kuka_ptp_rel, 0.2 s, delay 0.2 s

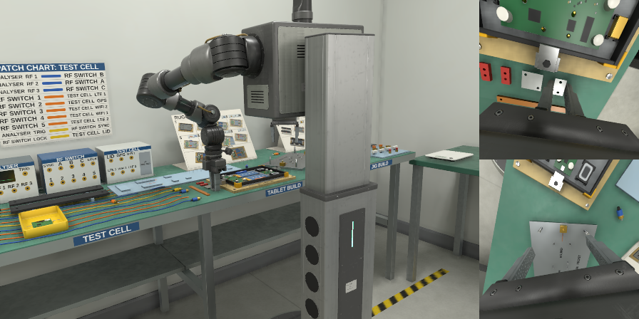R joints 98 34 -119 107 -65 -1 -152, 493 -258 142, 0 0 -100, 72 69 0, 100. L joints 77 23 -119 113 -63 -24 -89, 379 174 14, 0 0 -100, -100 -6 0, 21. Torso joints 812. Base. Camera -914 798 434, 85 -49 -21, -50 -86 -4

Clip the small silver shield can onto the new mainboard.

R: PTP_REL {A1 -0.11, A2 -0.04, A3 -0.04, A4 -0.18, A5 0.08, A6 -0.01, A7 -0.12}
L: PTP_REL {A1 2.57, A2 -3.27, A3 1.95, A4 1.11, A5 -2.50, A6 3.00, A7 4.80}
L: GRIP(0.0)
